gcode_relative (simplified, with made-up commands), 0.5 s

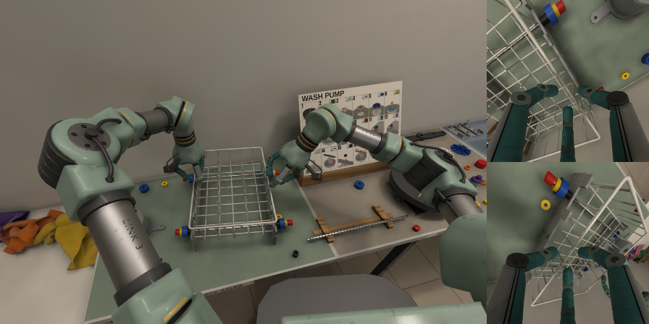R 528 57 1024, -3 49 -87, -6 87 49, 37, tips 0 -27 147, 23 13 146, -23 13 146. L 567 318 1018, 1 0 -100, -1 100 0, 36, tips 0 26 147, 22 -13 146, -23 -13 147. Base. Camera 42 176 1571, 72 -3 -69, -6 -100 -2

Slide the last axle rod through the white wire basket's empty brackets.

T1 G91 G1 X-37.5 Y-93.9 Z-32.3 A-9.3 B-1.0 C32.0 S36.6
T2 G91 G1 X10.6 Y3.7 Z20.6 A0.4 B0.2 C-28.0 S36.5
